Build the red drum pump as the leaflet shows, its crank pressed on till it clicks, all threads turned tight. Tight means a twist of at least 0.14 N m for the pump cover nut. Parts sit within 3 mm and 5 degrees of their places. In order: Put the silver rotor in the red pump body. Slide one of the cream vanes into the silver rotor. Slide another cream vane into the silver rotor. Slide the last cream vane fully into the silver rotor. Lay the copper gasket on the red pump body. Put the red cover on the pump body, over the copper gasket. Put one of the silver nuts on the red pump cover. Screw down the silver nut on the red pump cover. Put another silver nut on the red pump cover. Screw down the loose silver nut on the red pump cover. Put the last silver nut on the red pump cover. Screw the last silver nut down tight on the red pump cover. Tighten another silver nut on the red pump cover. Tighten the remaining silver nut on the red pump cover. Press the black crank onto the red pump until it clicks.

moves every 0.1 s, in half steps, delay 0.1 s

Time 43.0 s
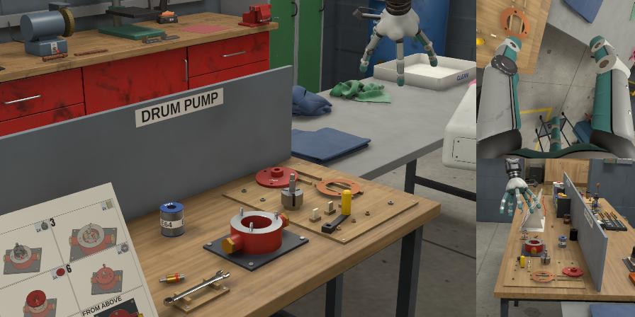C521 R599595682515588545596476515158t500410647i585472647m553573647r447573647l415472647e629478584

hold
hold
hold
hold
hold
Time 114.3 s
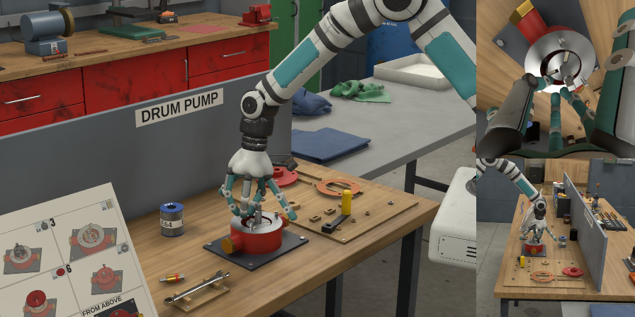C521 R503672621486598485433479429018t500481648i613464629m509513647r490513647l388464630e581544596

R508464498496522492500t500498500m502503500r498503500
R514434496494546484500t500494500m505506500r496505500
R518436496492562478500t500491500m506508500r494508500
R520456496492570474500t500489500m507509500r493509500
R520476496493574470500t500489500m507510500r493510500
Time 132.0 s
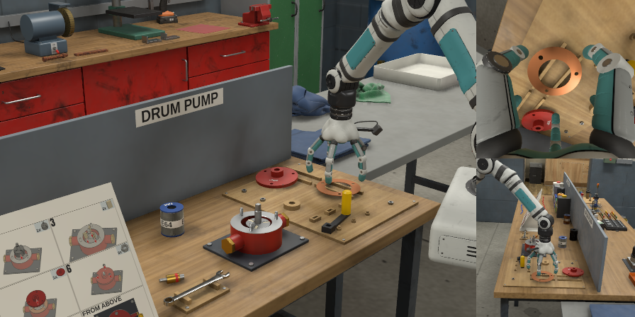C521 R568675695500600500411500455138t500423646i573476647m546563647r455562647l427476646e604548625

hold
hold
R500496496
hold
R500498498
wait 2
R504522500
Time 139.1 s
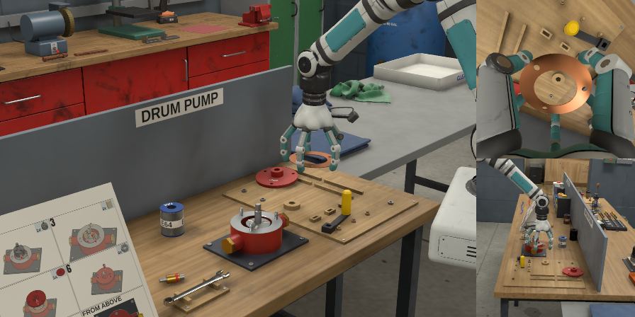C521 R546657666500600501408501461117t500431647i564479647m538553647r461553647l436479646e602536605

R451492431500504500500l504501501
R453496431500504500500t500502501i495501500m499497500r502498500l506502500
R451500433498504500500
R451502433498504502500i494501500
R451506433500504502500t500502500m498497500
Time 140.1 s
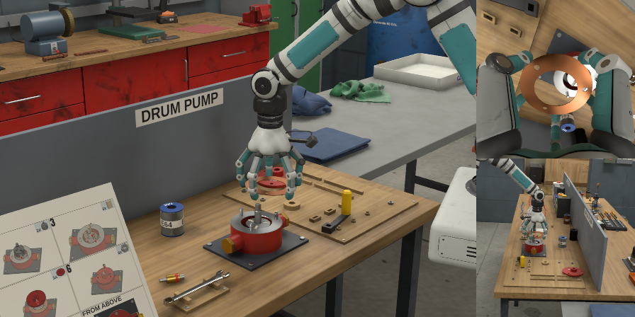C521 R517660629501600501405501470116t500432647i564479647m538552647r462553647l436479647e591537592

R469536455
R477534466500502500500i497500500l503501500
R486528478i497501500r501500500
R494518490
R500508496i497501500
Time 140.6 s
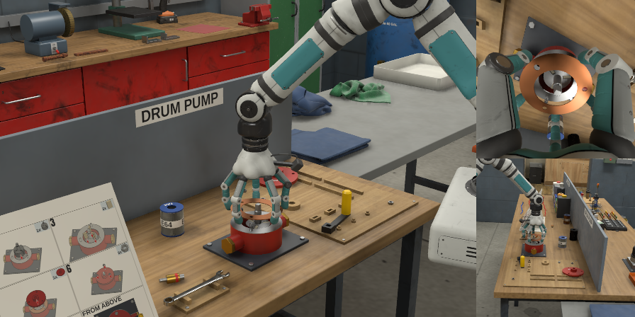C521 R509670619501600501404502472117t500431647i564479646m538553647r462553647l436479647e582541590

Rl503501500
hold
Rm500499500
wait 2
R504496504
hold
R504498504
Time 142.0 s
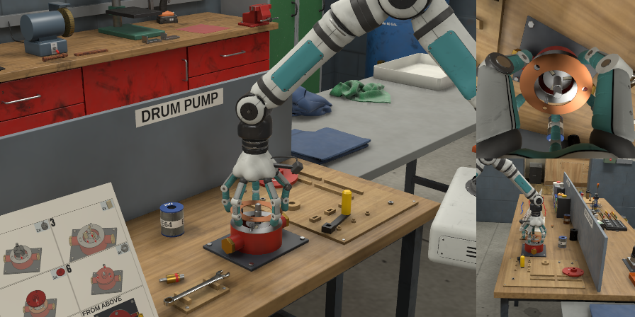C521 R510671619502600501404502472117t500431647i564479646m539553647r462553647l436479646e581542590

R500508500
R504508500
R504506502
R502508502
R502508502
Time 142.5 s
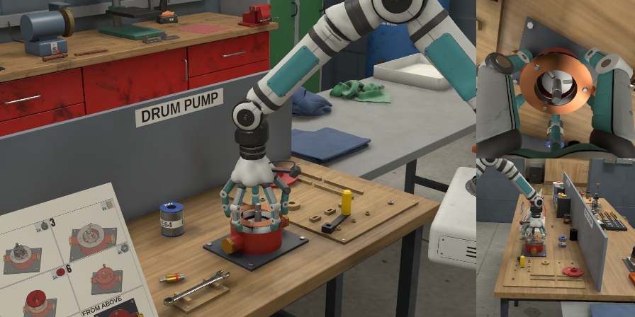C521 R510674619505600502404505472117t500431647i564479646m539553647r462553647l436479646e579544590

R502504500
R504502500
Rm499499500
hold
Rt500501500
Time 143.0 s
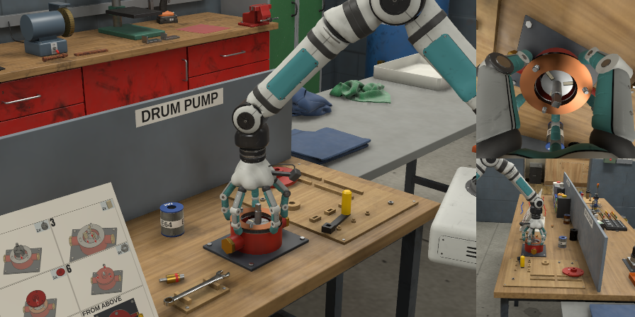C521 R509675619504600502404505472118t500431647i564479646m539553646r462553646l436479646e578545591

Ri496501500m498498500r501498500l504501500
hold
Rt500499500i499500500m500500501r499500500l501500500
Rt500497500i503499500m503504500r497504500l497499500
Rt500495500i506498500m504506500r495506500l494498500
Rm504505500r496506500l494498500
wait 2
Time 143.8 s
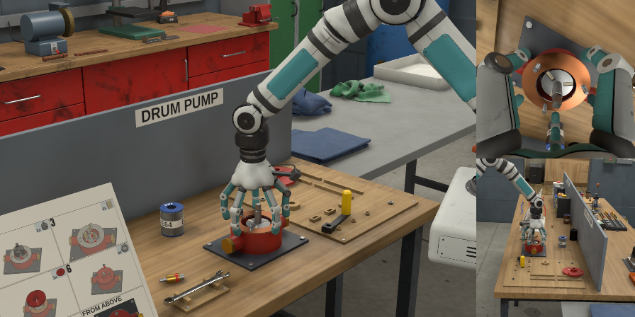C521 R510675619504600502404505472131t500426647i570478646m543559647r457559647l430477647e578545591

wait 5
R502488502
R502476502
R502464500
R502456500
R502452500
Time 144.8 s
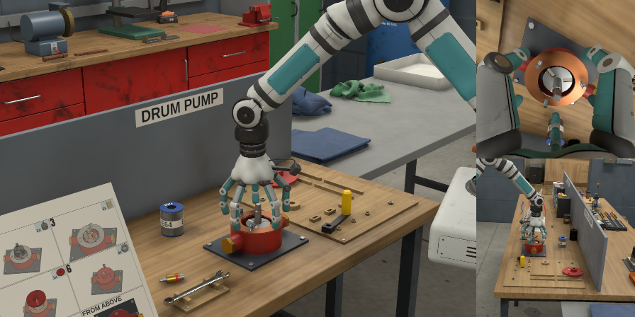C521 R509671619504600502404505472131t500426647i570477646m543559647r457560647l430477646e580543590

R502450502
R502460502
R502474502
hold
hold
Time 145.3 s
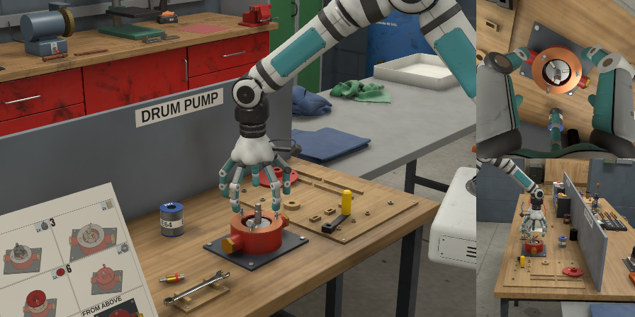C521 R509660619504600502404505472131t500426647i570477646m543559647r457560647l430477646e585539588

hold
R513496548508502514500t500506500i496501500m498498500r502497500l504501500
R522494594518504528500t500510500i493502500m496495500r504494500l507502500
R526496610521504530500t500512500i490503500m494492500r506492500l510503500
R524500610520502528500i489504500m494491500r507491500l511504500
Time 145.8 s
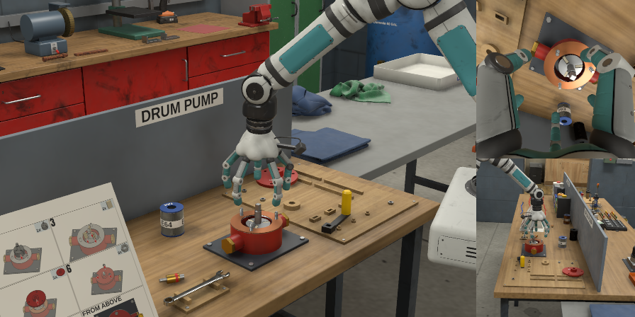C521 R511660629495599509404497473125t500431647i567478646m542558647r458557646l433478646e590537590

R522504610520502522500t500505500i489504500m493491500r507491500l511504500
R522506610518504516500t500503500i488504500m493491500r507490500l511504500
R522508610514506508500t500504500i488504500m493491500r507490500l511504500
R520508612512506502500t500506500i488503500m493490500r507490500l511504500
R520510612508504498500t500507500i489503500m493490500r507490500l511503500
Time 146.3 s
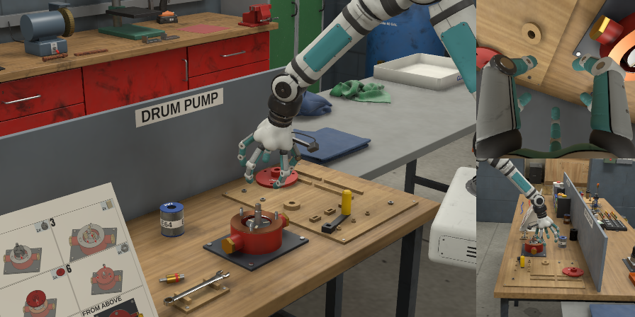C521 R517661660478594525404485475096t500441647i551484646m532545647r468544646l448483646e594537598

R520510610502506492500t500509500i489503500m493490500r507490500l511503500
R520510610498506488500t500510500i489504500m493490500r507490500l511503500
R518514610492506484500t500511500i494502500m496494500r504495500l510503500
R518516606488506480500t500511500i496502500m497495500r503496500l505502500
R516518600484504480500t500511500i497501500m498496500r502497500l504501500
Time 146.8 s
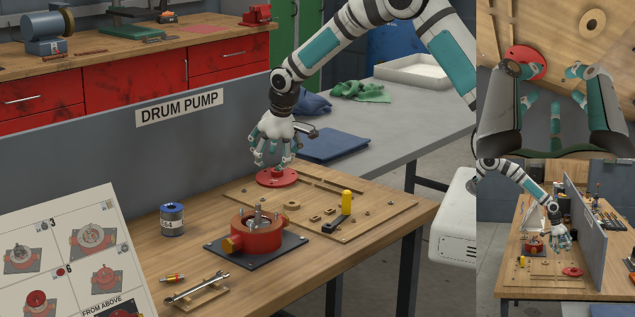C521 R522664690488596525402494479065t500454647i535488646m522531647r478530647l464488647e589548614

R514522590484504482500t500502499i496501499m497496499r503496499l504501499
R513524578484504484500t500501500i499500500m499499500r500499500l501500500
R509520556488504486500t500503500i499500500m499500500r500499500
R507516534492502492500t500504499i498501499m498497499r502498499l502501499
R504508516t500501500i501500500m500500499r500501500l499500500
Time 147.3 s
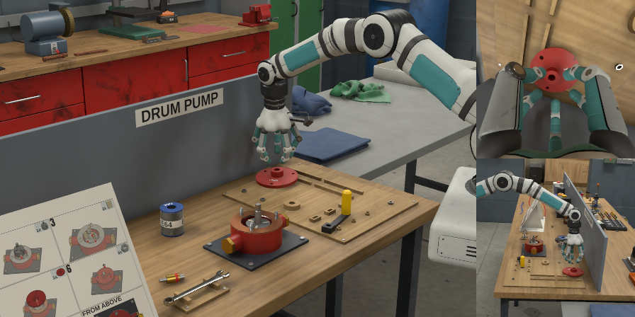C521 R526671713505599510402507483054t500462647i533489646m520528647r480527646l468489646e583572632

R502500504500500500500t500502500i500500501m501500500r500501500
Rt500502500i498501500m498498500r502498500l503501500
R500498498t500500501i501500501m501501501r499501501l499500501
Rt500501500i501500500
R502516500i501500500r499501500
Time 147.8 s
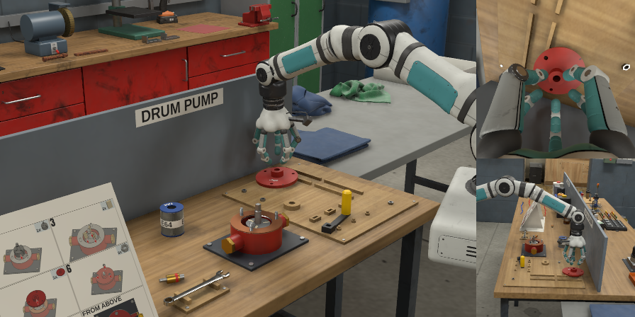C521 R527672715507599508402508483050t500466646i531490646m519526646r481526646l469490646e582577634

R504542500t500501500l499500500
R504550500498500500500
R502540500
R502524500
R504512500
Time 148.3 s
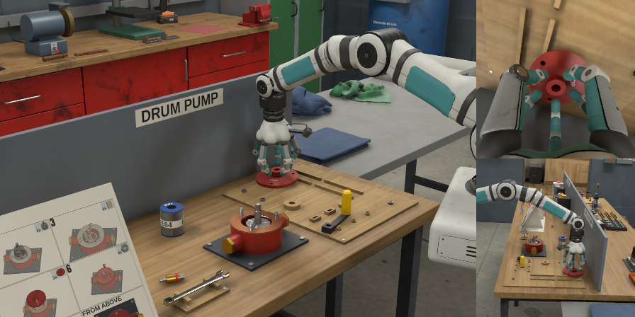C521 R527682716507600507402508483052t500466647i532490646m520527647r480527646l468490647e581582636

hold
R502500498
hold
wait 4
R500498496
hold
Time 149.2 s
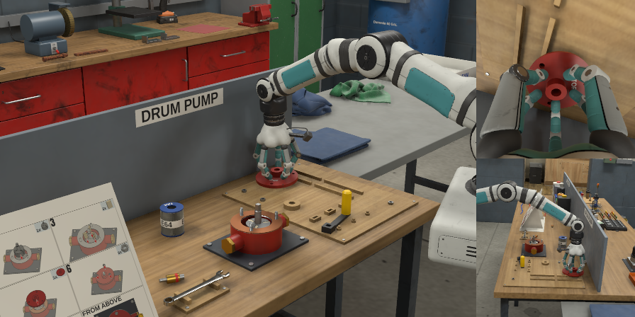C521 R527684716507600507402508483052t500466647i532490646m520527647r480527646l467490647e581583636

hold
hold
Rt500503500i498500500m498498500r501499500l503500500
Rt500505500i496501500m497496500r502497500l505501500
Rt500505500
Rt500505500i496501500m497495500r502497500l505502500
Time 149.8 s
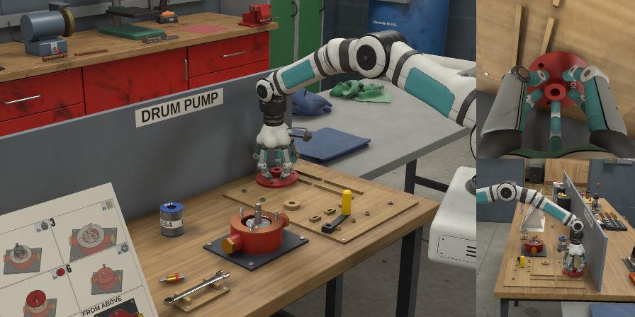C521 R527684715507600507402508483046t500470647i530490646m518525647r481526646l470490647e581583636

Rt500505500i496501500m497495500r502497500l505502500
Rt500505500i496501500m497496500r502497500l505502500
Rt500505500i496501500m496496500r502497500l505502500
Rt500501500i496502500m496496500r503497500l505502500
Ri496502500m496495499r503497500l503501499
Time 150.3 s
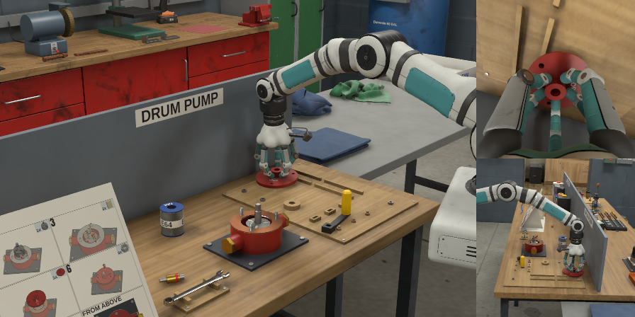C521 R527684715507600507402508483035t500476647i525492647m514520647r484522646l476492647e581583636

Ri495502500m500499499r503496500l500500499
Rt500500499i495501500m500500499
Rt500510496i489503495m492489494r506492495l513504494
Rt500521488i475508483m482476482r515479484l529509483
Rt500530481i463512470m475467469r523469471l540513470
Rt500531480i462512469m475466468r523468470l540513468
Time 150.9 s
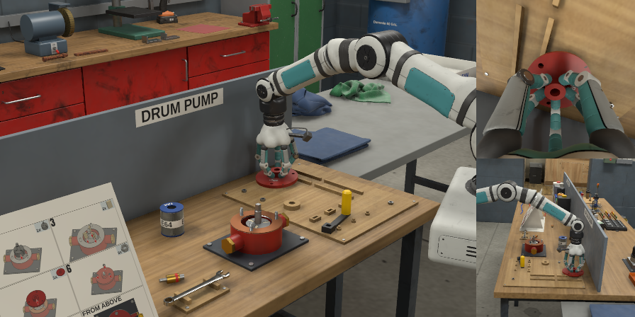C521 R527684715507600507402508483030t500476646i521493646m513518646r486519646l478493646e581583636

Rt500530481m475467468
Rt500529481i463511470
Rr524469471
hold
hold
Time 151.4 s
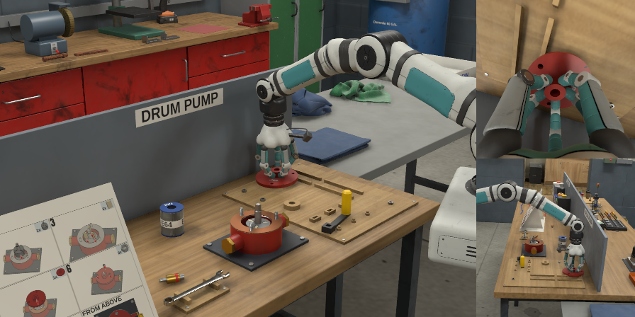C521 R527684715507600507402508483028t500478646i520494646m513517646r486518645l478494646e581583636

hold
R502494498
Rm474468468r524469470l540511469
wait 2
R502484498
R502474498
R500464498
R500464498
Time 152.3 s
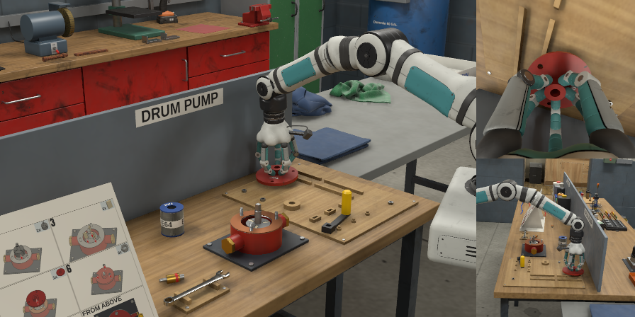C521 R527682715507600507402508483028t500478646i520493646m513517646r487518645l478494646e581582636

R500464498
R500470498
R502480498i464512470m473469469l541510469
hold
hold
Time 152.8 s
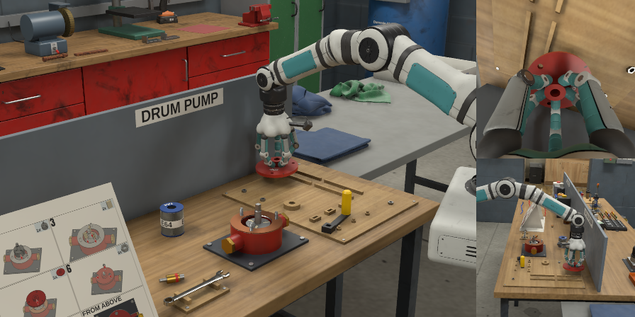C521 R527676716507600507402508483028t500478646i520494646m513517646r487518646l478494646e582579635

hold
hold
R495466464502520502500
R489440430502540502500
R486432410502548504500
R488450406500554506500
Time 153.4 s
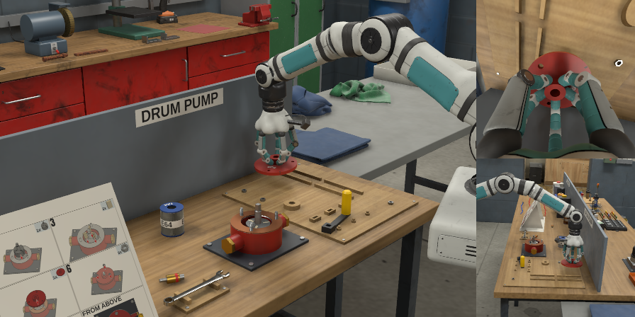C521 R526671709507600507400507498028t500478646i520494646m513517646r486518646l478493646e582570631

R486462402500558506500
R484468398500558504500
R484472396500560504500
R486476396500562504500
R486480396500562504500
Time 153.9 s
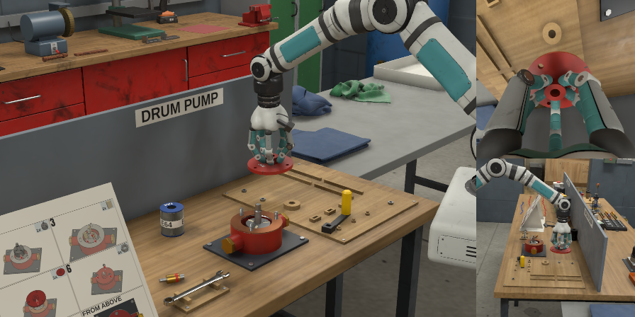C521 R521662681505600505413502550028t500478646i520494646m513517646r486518646l478493646e584553616

R486482396500562506500
R486482398500562506500
R486484396498560504500
R486486396498560504500
R486488396498562504500
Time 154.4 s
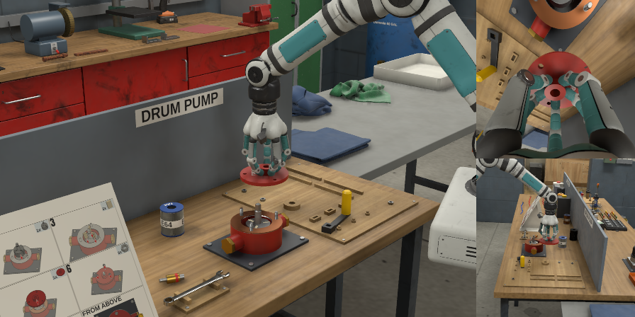C521 R516658653503600503456498590028t500478646i520494646m513517646r486518646l478493646e587543601

R486488398498562504500
R486490400498560502500t499528482i463512469m473470469r525469469l541510468
R488494412498554502500
R491496428498546502500
R493496450498532502500
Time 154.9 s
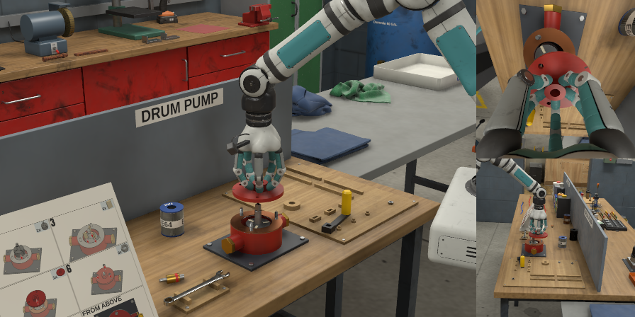C521 R512658625502600501511499599028t500478646i520494646m513517646r486518646l478493646e588538590

R497496470498518502500
R502494488498508500500
hold
hold
R502494502500500502500
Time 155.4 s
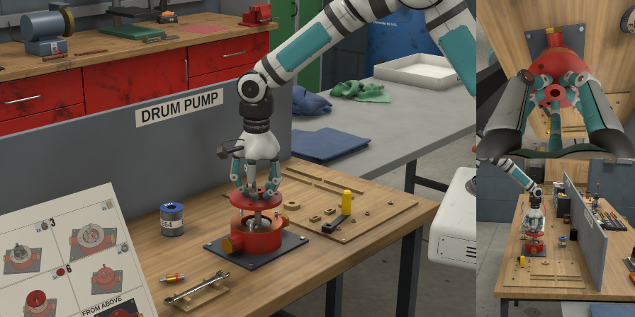C521 R510658617501600500527500596028t500478646i520494646m512517646r486518646l478493646e588537587

hold
R504498500
R504506502500498500500
R502512502
R502512502502498500500
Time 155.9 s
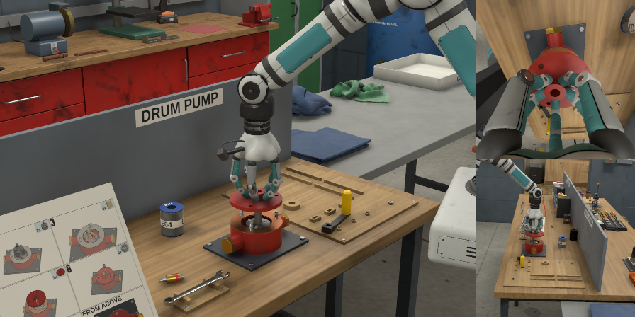C521 R510659617501600500527500596028t500478646i520494646m512517646r486518646l478493646e588537587

R502512502
R504514500
R504512500
R504508500500500502500
R502502500t499528482i463510468r526470468l540511468
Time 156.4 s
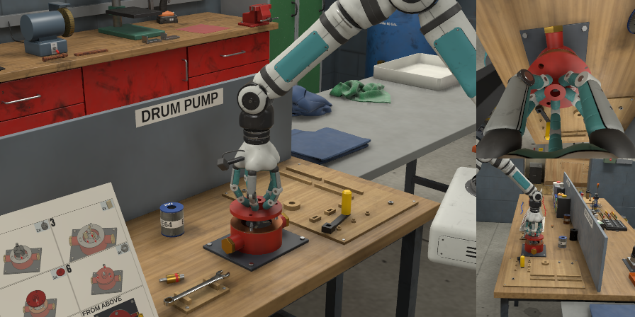C521 R510665617501600501526499597028t500478646i520494646m512517646r486518645l478493646e585539588

hold
hold
R502492500
hold
R502494500
R502498500500502500500
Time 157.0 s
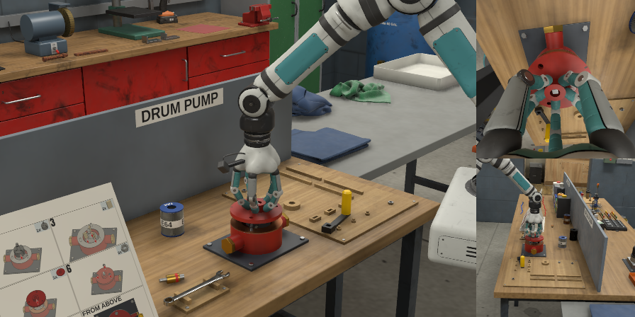C521 R510666617500600501526499597028t500478646i520494645m512517646r486519645l478493646e585539588

R502504500
R500504500
R502504500
R502508500
R502510500
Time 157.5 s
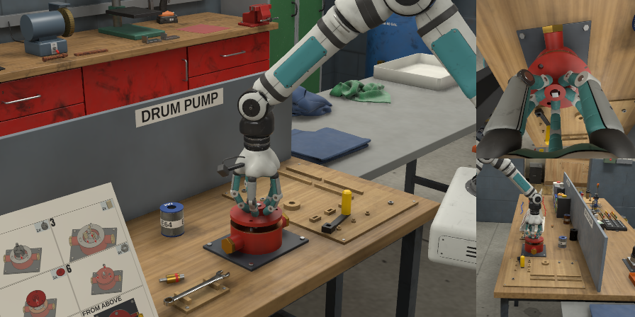C521 R510669618501600501527499596028t500478646i520494645m512517646r486519645l478494646e583540589

R502508500
R502504500t499528483i463511470m472470470r526469468
R502502500t499528483l541510469
Rt499528482
R502496500t499527482l541510468
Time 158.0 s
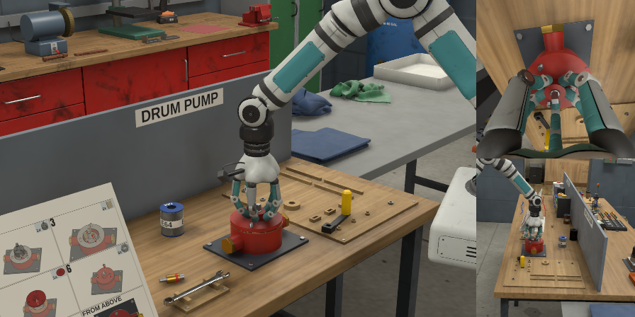C521 R510672617501600501527499596028t500478646i520494645m512518646r486519646l478493646e582542590

Rt499527482l541510467
Rt499527482
Rt499527482
R502498500t499515493i479506488m484483488r515482487l524506487
Rt500500501i499500500m500499500r500499500l501500500
Rt500499500i501500500m500501500r500501500l499500500
hold
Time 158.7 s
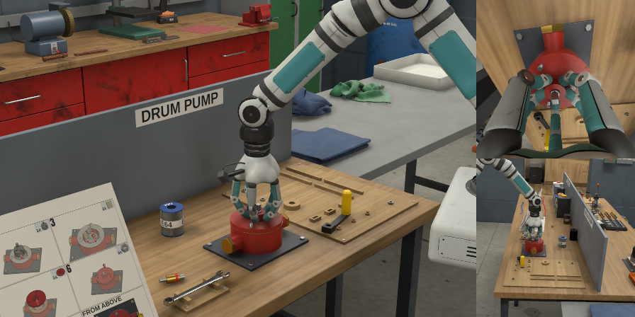C521 R510672617501600501527499596031t500476647i521494646m513519647r485520646l477493647e582542590

Rt500500499i500500499m500500499r501500499l500500499
Rt500499499i500500499m500500499r500500499
Rt500496499i503499499m502502499r499502499l498498499
Ri503498499m502503499l497498499
Rt500498500i503499500r499502500l497498500
Rm502502500
Rt500500501i502499501r500500501
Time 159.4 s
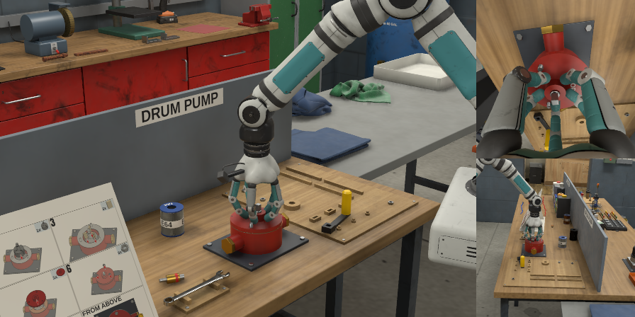C521 R510672617501600501527499596039t500472646i525492645m515522646r483523646l473492646e581542590

Rt500499501i502499501m501501501r500500501
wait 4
R502500502
Rt500499500
R504500502
hold
hold
Rt500499501
R502496502
R502486502
R502474500
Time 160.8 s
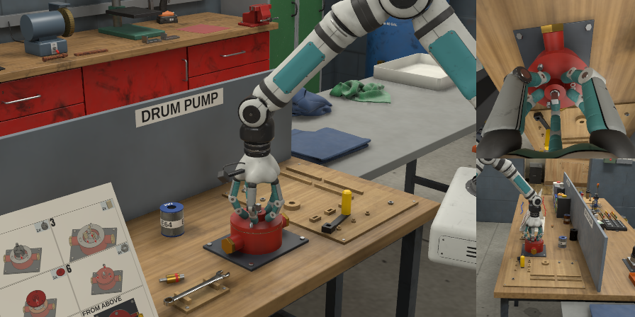C521 R510672618501600501527499596041t500471647i527492646m517523647r483523647l472491646e582542590

R502464500
R502458500
R502454502
R504460502r500501500
R504472502
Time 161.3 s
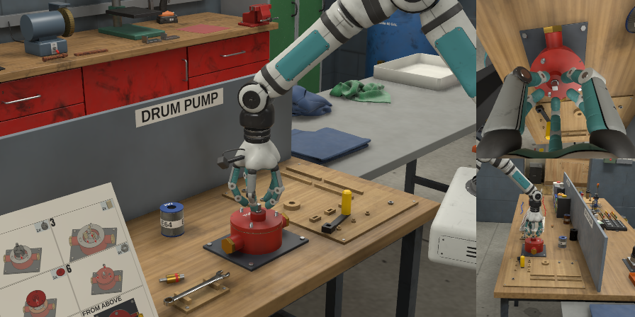C521 R510662618500600501527499596042t500471647i527492646m517523647r483523647l472491646e586538588

R502484500
R502492500
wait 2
Ri502499501
Rt500492503i512496504m505507503r495507503l489496504
Rt500472505i539487505m517523505r483523505l462487505
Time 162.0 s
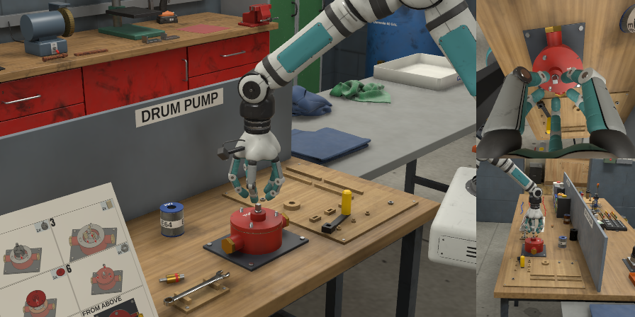C521 R510658618501600501527499596042t500471647i527491646m517523647r483524647l472491646e588537587

Rt500452503i564479496m528539503r472538503l436479496
R502498502t500452497i567478484m530541497r470541497l436479486
Rt500465494i545485483m522530494r478530494l455486483
Ri522493487m512516495r488516495
Ri512496491l487496491
